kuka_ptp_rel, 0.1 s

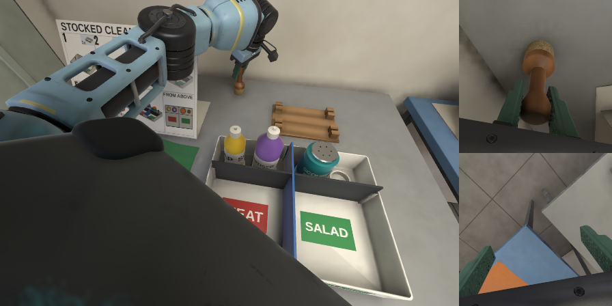R joints 19 116 24 108 -62 93 -153, 407 -433 1086, 0 0 -100, 0 100 0, 110. L joints 121 25 -106 33 84 -87 98, 688 435 900, 0 34 -94, -100 0 0, 28. Torso joints 386. Base. Head 40 54. Camera 177 47 1278, 44 38 -81, 65 -76 0

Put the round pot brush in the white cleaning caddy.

R: PTP_REL {A1 0.10, A2 -0.08, A3 -0.04, A4 0.05, A5 -0.03, A6 0.05, A7 0.02}
L: PTP_REL {A1 1.23, A2 0.58, A3 0.29, A4 1.45, A5 -0.24, A6 -1.10, A7 0.01}
L: GRIP(0.0)
